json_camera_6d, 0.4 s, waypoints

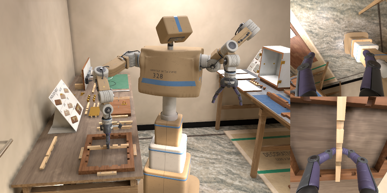R -218 294 1530, 1 96 28, 9 28 -96, 9, tips 0 -12 145, 0 13 146. L 459 31 1444, 1 94 35, -96 -8 25, 126, tips 0 75 146, 0 -74 147. Base. Camera 849, -1 -94 -35
{"right": {"position": [-0.218, 0.294, 1.530], "rotation": [0.996, -0.036, 0.085, 0.092, 0.279, -0.956], "gripper": 0.009, "thumb": [0.000, -0.012, 0.145], "index": [0.000, 0.013, 0.146]}, "left": {"position": [0.459, 0.031, 1.444], "rotation": [-0.266, 0.343, -0.901, -0.964, -0.084, 0.253], "gripper": 0.126, "thumb": [0.000, 0.075, 0.146], "index": [0.000, -0.074, 0.147]}, "base": [0.000, 0.000, 0.000]}

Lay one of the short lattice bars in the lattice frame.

{"right": {"position": [-0.217, 0.303, 1.532], "rotation": [0.996, -0.036, 0.085, 0.092, 0.279, -0.956], "gripper": 0.000, "thumb": [0.000, 0.016, 0.128], "index": [0.000, -0.031, 0.114]}, "left": {"position": [0.460, 0.031, 1.444], "rotation": [-0.266, 0.342, -0.901, -0.964, -0.082, 0.253], "gripper": 0.126, "thumb": [0.000, 0.075, 0.146], "index": [0.000, -0.074, 0.147]}, "base": [0.000, 0.000, 0.000]}
